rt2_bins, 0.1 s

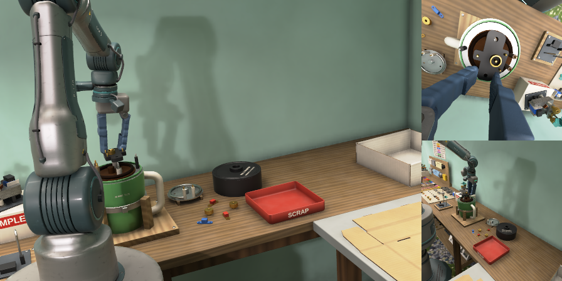R 473 77 226, -6 11 -99, -47 88 13, 28. Camera -866 -457 681, 93 17 -31, 15 -98 -10

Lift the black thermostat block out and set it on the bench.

0 128 120 136 128 128 123 255
